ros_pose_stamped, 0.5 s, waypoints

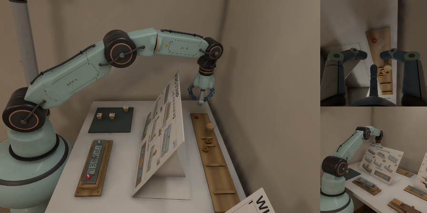R 625 104 110, -3 4 -100, 65 -76 -5, 33, tips 0 -25 133, 21 12 132, -21 13 132. Base. Camera 316 -617 618, 14 81 -58, 99 -16 1
pose: {position: {x: 0.6248, y: 0.1035, z: 0.1101}, orientation: {x: -0.937, y: -0.348, z: 0.010, w: 0.023}}
gripper: {position: 0.0331}
thumb: {thumb_x: 0.0000, thumb_y: -0.0248, thumb_z: 0.1330}
index: {index_x: 0.0214, index_y: 0.0120, index_z: 0.1325}
middle: {middle_x: -0.0208, middle_y: 0.0126, middle_z: 0.1324}
base: {forward: 0.0000, left: 0.0000, turn_left: 0.000}

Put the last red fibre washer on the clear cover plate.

pose: {position: {x: 0.6281, y: 0.1149, z: 0.0125}, orientation: {x: -0.937, y: -0.348, z: 0.005, w: 0.021}}
gripper: {position: 0.0328}
thumb: {thumb_x: 0.0000, thumb_y: -0.0243, thumb_z: 0.1330}
index: {index_x: 0.0208, index_y: 0.0123, index_z: 0.1323}
middle: {middle_x: -0.0207, middle_y: 0.0126, middle_z: 0.1323}
base: {forward: -0.0002, left: 0.0000, turn_left: 0.000}
